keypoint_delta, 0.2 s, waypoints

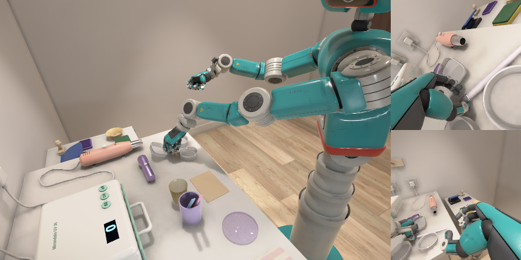R -23 301 774, -30 50 -81, -94 0 35, 13, tips 11 15 72, 11 47 73, 4 29 50, -7 26 44, -14 26 39. L -102 442 599, -2 100 9, 94 -1 34, 17, tips 10 -17 82, 15 -45 83, 4 -42 82, -7 -27 44, -14 -25 39. Camera 459, -3 52 85, 100 6 0

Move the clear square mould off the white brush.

R498501500497500502505500499t500500500i500500499m500500500r500500500l500500500 L498506500509500501500501498t500500500i501500501m500495501r500500500l499500500
